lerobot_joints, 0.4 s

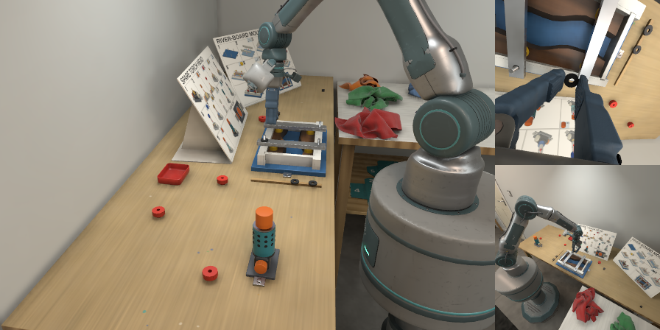R joints 44 33 100 9 54 -47, 436 -340 119, 0 18 -98, 5 98 18, 22. Torso joints 165. Base. Camera 355 831 598, 12 -87 -48, -99 -13 0
{"j1.pos": 43.6, "j2.pos": 32.8, "j3.pos": 100.0, "j4.pos": 9.4, "j5.pos": 54.3, "j6.pos": -46.6, "grip.pos": 25, "t1.pos": 164.9, "forward.pos": 0.0, "left.pos": 0.0, "turn_left.pos": 0.0}

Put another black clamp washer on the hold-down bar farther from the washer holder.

{"j1.pos": 48.2, "j2.pos": 41.0, "j3.pos": 84.9, "j4.pos": 7.7, "j5.pos": 61.3, "j6.pos": -49.4, "grip.pos": 0, "t1.pos": 164.9, "forward.pos": 0.0, "left.pos": 0.1, "turn_left.pos": 0.0}
